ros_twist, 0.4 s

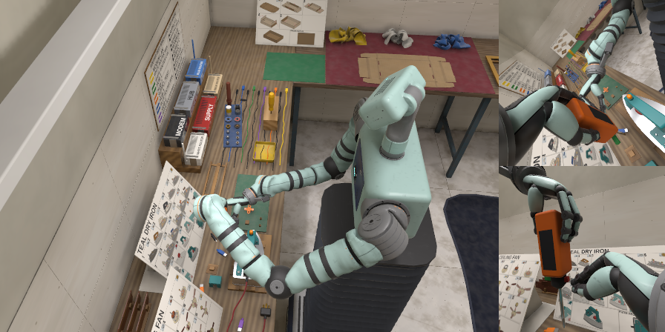R 487 26 232, 25 83 -50, 93 -7 35, 0, tips 12 34 104, 20 39 105, 5 41 105. L 489 63 316, 1 1 -100, 0 100 1, 36, tips 13 -11 105, 21 -60 105, 5 -60 106. Base. Camera 289 884 1487, 8 -67 -74, -99 -11 -1

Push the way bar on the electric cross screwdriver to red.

right_twist: {linear: {x: 0.002, y: -0.067, z: 0.000}, angular: {x: 0.00, y: 0.00, z: 0.00}}
right_gripper: {position: 0.000}
right_thumb: {thumb_x: 0.000, thumb_y: 0.000, thumb_z: 0.000}
right_index: {index_x: 0.003, index_y: 0.003, index_z: 0.001}
right_middle: {middle_x: 0.000, middle_y: 0.000, middle_z: 0.000}
left_twist: {linear: {x: 0.000, y: -0.001, z: 0.000}, angular: {x: 0.00, y: 0.00, z: 0.00}}
left_gripper: {position: 0.022}
left_thumb: {thumb_x: 0.000, thumb_y: 0.000, thumb_z: 0.000}
left_index: {index_x: 0.000, index_y: 0.000, index_z: 0.000}
left_middle: {middle_x: 0.000, middle_y: 0.000, middle_z: 0.000}
cmd_vel: {linear: {x: 0.000, y: 0.000}, angular: {z: 0.000}}
